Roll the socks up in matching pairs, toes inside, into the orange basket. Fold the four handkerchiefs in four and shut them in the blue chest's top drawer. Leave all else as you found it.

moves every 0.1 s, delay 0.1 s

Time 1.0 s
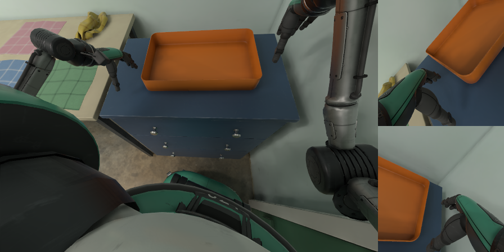C565 R563569345500600501537499593096t515488623i521606624m504606625r487607622l472604602e574577261 L437595349500600501463501407096t515512623i521394624m504394625r487393622l472396602e390566253 E523555

hold
E510495
E534482
E568464
E600447
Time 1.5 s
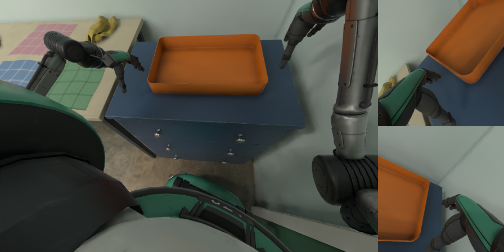C562 R570570340500600501544499590096t515488623i521606624m504606625r487607622l472604602e576577255 L446596353500600501456501410096t515512623i521394624m504394625r487393622l472396602e392567260 E527553

E623435
E629432
E619438
E592452
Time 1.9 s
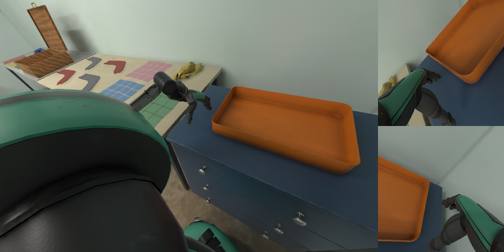C546 R608575300500600501577499564096t515488623i521606624m504606625r487607622l472604602e578582220 L500601363500600501423501436096t515512623i521394624m504394625r487393622l472396602e413572302 E551540

E556471
hold
hold
hold
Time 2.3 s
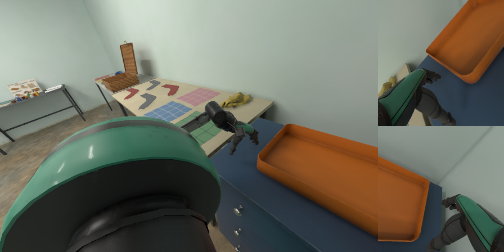C533 R624579261500600500593499536096t515488623i521606624m504606625r487607622l472604602e571587196 L542605356500600501407501464096t515512623i521394624m504394625r487393622l472396602e440577325 E570530

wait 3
R500499500 L500499500
R499493500e497495502 L500494500e502500498
R499485500e494486503 L500485500e503497496
R499477499500500499500e492477502 L500477500500500499500e503490496
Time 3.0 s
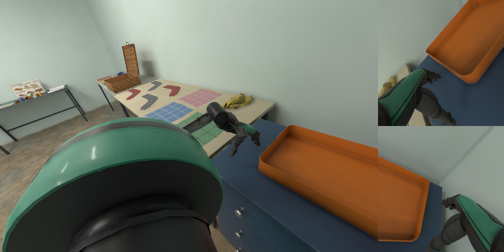C533 R624579261500600500594500535096t515488623i521606624m504606625r487607622l472604602e570587196 L543605356500600501406500465096t515512623i521394624m504394625r487393622l472396602e441578326 E570530

R499473499e492474502 L499474499e502485497
R499473499e493473503 L499473499e502483498
R500476500e493474502 L500476499e502482499
R501478500e493475501 L501478500e502481499
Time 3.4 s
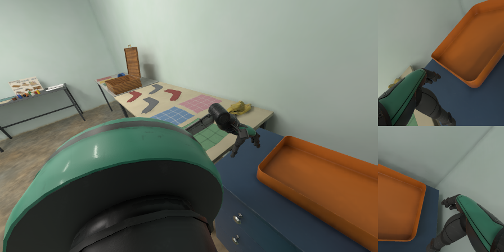C532 R629578262501600501594499535096t515488623i521606624m504606625r487607622l472604602e572586199 L548604358501600501406502465096t515512623i521394624m504394625r487393622l472396602e448582327 E570530

R500480500e493476500 L500480500e501481499
R500481500e493477500 L500480500e501482498
R500481500e493477500 L500480500e501482498
R500480500e493477501 L500480500e501481498
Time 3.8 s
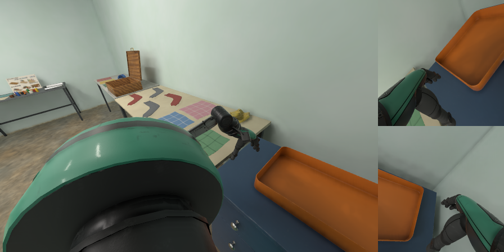C532 R633579263501600500594499535096t515488623i521606624m504606625r487607622l472604602e573584201 L552605359501600501406501465096t515512623i521394624m504394625r487393622l472396602e452583328 E570530

R500484500e492479501 L500483500e501482497
R500490500e492483500 L500489500e501486496
R500497500500500501500e494492501 L500496500500500501500e501494497
hold
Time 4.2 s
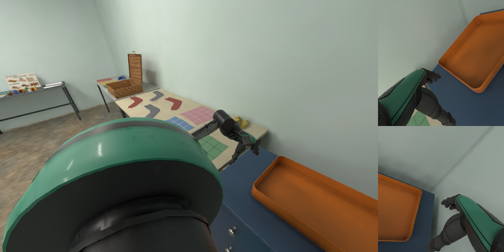C531 R637581265501600500594499535096t515488623i521606624m504606625r487607622l472604602e574586202 L556608360501600501406501465096t515512623i521394624m504394625r487393622l472396602e457586328 E570530

R501502500
hold
hold
E496500
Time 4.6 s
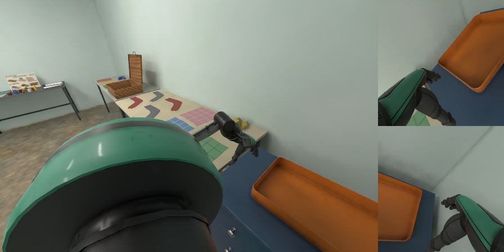C531 R637583265500600500594500535096t515488623i521606624m504606625r487607622l472604602e573586203 L556609360500600500406500465096t515512623i521394624m504394625r487393622l472396602e457587328 E570530

E480504
E452510
R500499500 E418518
E386524
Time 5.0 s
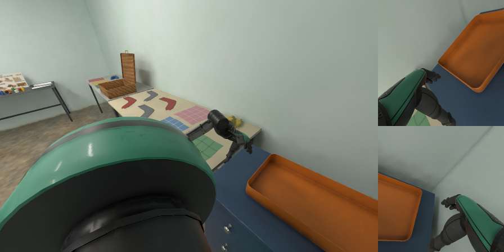C532 R635582274500600500591500541096t515488623i521606624m504606625r487607622l472604602e575586208 L547608364500600501409500459096t515512623i521394624m504394625r487393622l472396602e450586325 E566531

E363529
E350532
E349533
E359531
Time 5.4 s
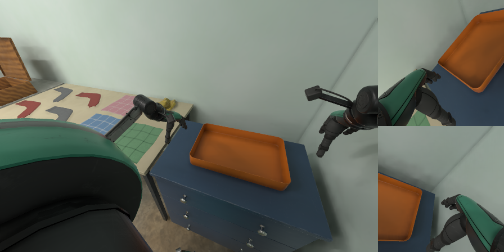C540 R594579334500600500558500581096t515488623i521606624m504606625r487607622l472604602e576583247 L473605368500600501442500419096t515512623i521394624m504394625r487393622l472396602e410583285 E536537

E381526
E413519
E449511
hold
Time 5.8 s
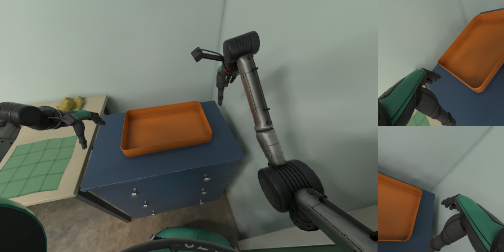C548 R528576366500600500508500600096t515488623i521606624m504606625r487607622l472604602e557580282 L407602333500600500492500400096t515512623i521394624m504394625r487393622l472396602e395581229 E505544

hold
hold
hold
hold
hold
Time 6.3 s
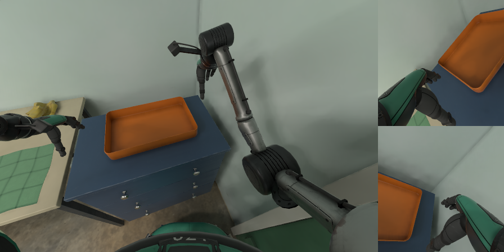C549 R516576368500600500500500600096t515488623i521606624m504606625r487607622l472604602e553580287 L399602324500600500501500400096t515512623i521394624m504394625r487393622l472396602e395580220 E500545

hold
B499503502
B498509504
B498515507
L497501499 B497520509
B495526512
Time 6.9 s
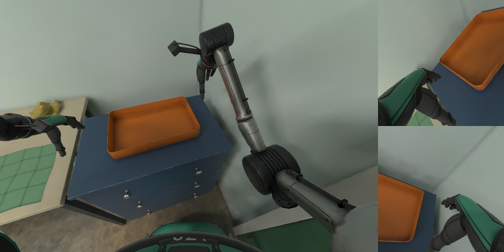C549 R516576368499600500500500600096t515488623i521606624m504606625r487607622l472604602e552580287 L398602324499600500501500400096t515512623i521394624m504394625r487393622l472396602e394580220 E500545

B494531514
B493536517
B492540519
B492544520
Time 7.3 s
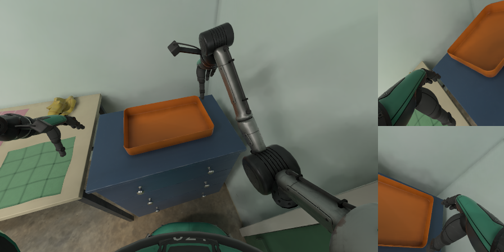C549 R516576368500600500500500600096t515488623i521606624m504606625r487607622l472604602e550580286 L398602324499600500501500400096t515512623i521394624m504394625r487393622l472396602e393580219 E500545

B491547522
B490549523
B490551524
B490552524
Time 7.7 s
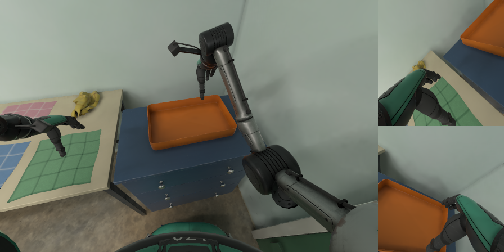C549 R516576368500600500500500600096t515488623i521606624m504606625r487607622l472604602e553580286 L399602324500600500501500400096t515512623i521394624m504394625r487393622l472396602e395580220 E500545

B490553525
B490552524
B490552524
B490550523
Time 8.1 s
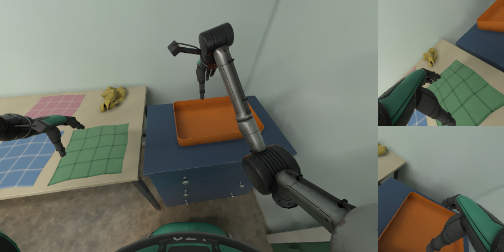C549 R516576368500600500500500600096t515488623i521606624m504606625r487607622l472604602e553580287 L399602324500600500501500400096t515512623i521394624m504394625r487393622l472396602e395580220 E500545

B491547522
B492544521
B492541519
B493537517
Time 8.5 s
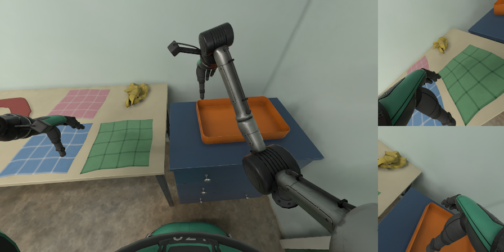C549 R516576368500600500500500600096t515488623i521606624m504606625r487607622l472604602e553580287 L399602324500600500501500400096t515512623i521394624m504394625r487393622l472396602e396580220 E500545

B494532515
B495527513
B496522510
B497516507
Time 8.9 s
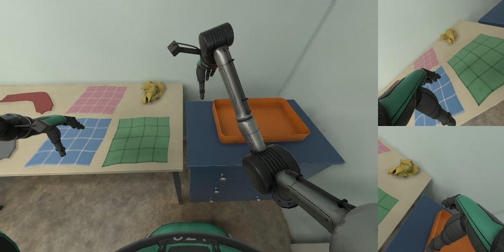C549 R517576368500600500500500600096t515488623i521606624m504606625r487607622l472604602e552580287 L399602324500600500501500400096t515512623i521394624m504394625r487393622l472396602e395580220 E500545

B498510505
hold
B500502501
B500504500
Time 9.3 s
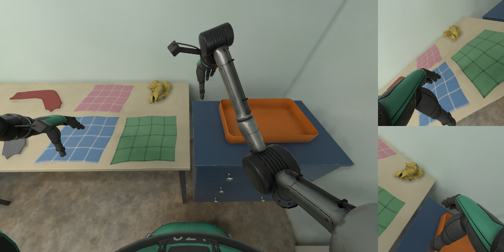C549 R517576368500600500500500600096t515488623i521606624m504606625r487607622l472604602e553580287 L399602324500600500501500400096t515512623i521394624m504394625r487393622l472396602e396580220 E500545

B500507500
B500509500
B500512500
B500516500
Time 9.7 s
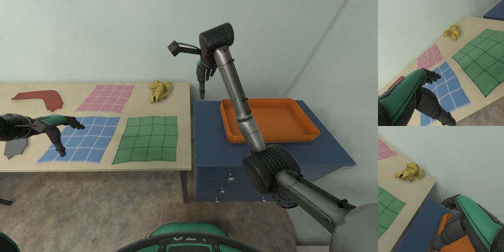C549 R516576368500600500500500600096t515488623i521606624m504606625r487607622l472604602e553580287 L399602324499600500501500400096t515512623i521394624m504394625r487393622l472396602e395580220 E500545

B500518500
B500520500
B500523500
B500527500
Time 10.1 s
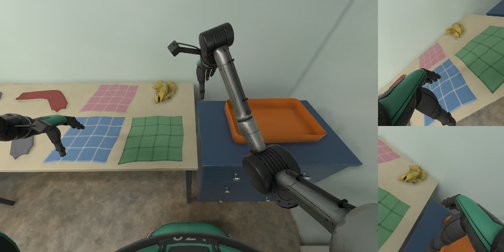C549 R516576368500600500500500600096t515488623i521606624m504606625r487607622l472604602e553580287 L398602324499600500501500400096t515512623i521394624m504394625r487393622l472396602e395580220 E500545

B500529501
B500531501
B500534500
B500536500
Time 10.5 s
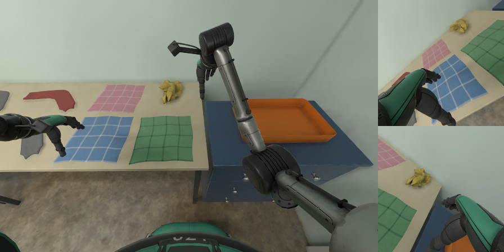C549 R516576368500600500500500600096t515488623i521606624m504606625r487607622l472604602e553580287 L399602324500600500501500400096t515512623i521394624m504394625r487393622l472396602e395580220 E500545

B500538501
B500541501
B500543500
B500545500
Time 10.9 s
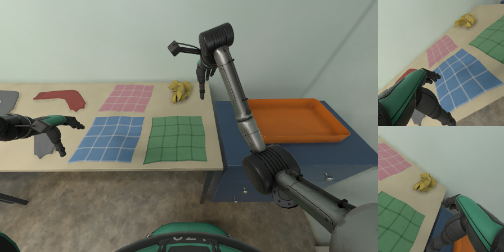C549 R516576368500600500500500600096t515488623i521606624m504606625r487607622l472604602e552580287 L398602324499600500501500400096t515512623i521394624m504394625r487393622l472396602e395580220 E500545

B500547501
B500549501
B500550501
B500552501
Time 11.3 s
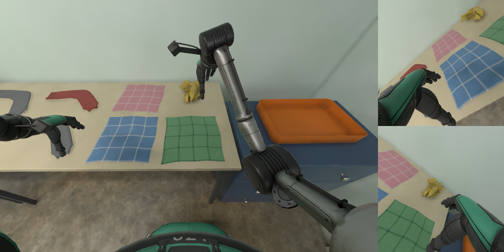C549 R516576368500600500500500600096t515488623i521606624m504606625r487607622l472604602e553580287 L398602324499600500501500400096t515512623i521394624m504394625r487393622l472396602e395580220 E500545

B500554501
B500555501
B500556501
B500557501
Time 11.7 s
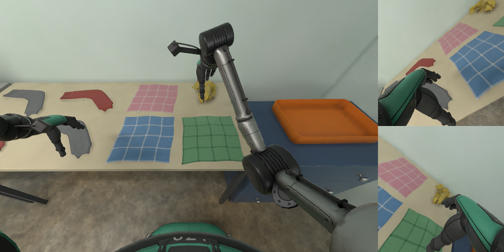C549 R516576368500600500500500600096t515488623i521606624m504606625r487607622l472604602e553580287 L399602324499600500501500400096t515512623i521394624m504394625r487393622l472396602e395580220 E500545

B500559500
B500560501
B500560501
B500560501
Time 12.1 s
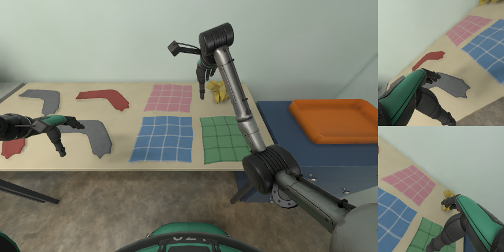C549 R516576368500600500500500600096t515488623i521606624m504606625r487607622l472604602e553580287 L398602324499600500501500400096t515512623i521394624m504394625r487393622l472396602e395580220 E500545

B500561501
B500562501
B500562501
B500562501
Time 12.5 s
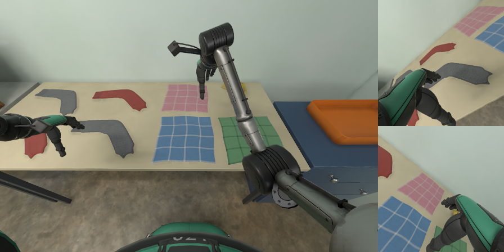C549 R516576368500600500500500600096t515488623i521606624m504606625r487607622l472604602e553580287 L398602324499600500501500400096t515512623i521394624m504394625r487393622l472396602e395580220 E500545

B500562501
B500562500
B500562501
B500561501
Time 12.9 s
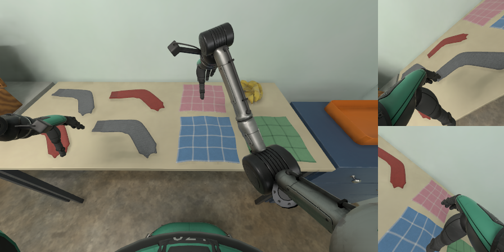C549 R516576368500600500500500600096t515488623i521606624m504606625r487607622l472604602e553580287 L399602324500600500501500400096t515512623i521394624m504394625r487393622l472396602e395580220 E500545

B500561501
B500560501
B500559501
B500558501
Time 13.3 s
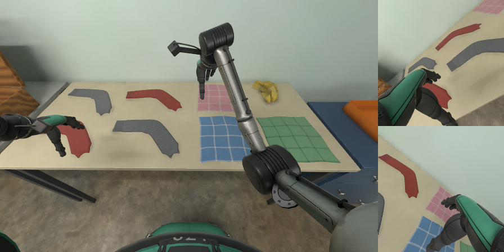C549 R516576368500600500500500600096t515488623i521606624m504606625r487607622l472604602e553580287 L399602324500600500501500400096t515512623i521394624m504394625r487393622l472396602e395580220 E500545

B500557501
B500556501
B500555500
B500553500
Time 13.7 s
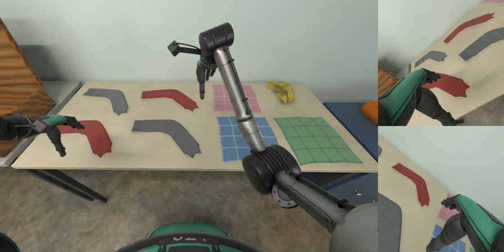C549 R516576368500600500500500600096t515488623i521606624m504606625r487607622l472604602e553580287 L399602324500600500501500400096t515512623i521394624m504394625r487393622l472396602e395580220 E500545

B500551501
B500550501
B500548501
B500546501
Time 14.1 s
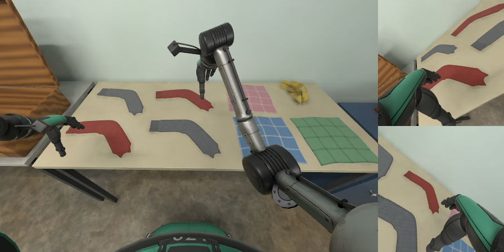C549 R516576368500600500500500600096t515488623i521606624m504606625r487607622l472604602e553580287 L399602324500600500501500400096t515512623i521394624m504394625r487393622l472396602e395580220 E500545

B500544501
B500543500
B500540500
B500538501
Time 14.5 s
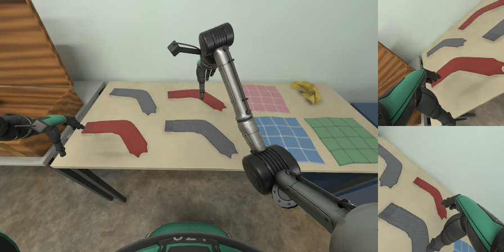C549 R516576368500600500500500600096t515488623i521606624m504606625r487607622l472604602e553580287 L399602324500600500501500400096t515512623i521394624m504394625r487393622l472396602e395580220 E500545

B500535501
B500533500
B500531500
B500528501
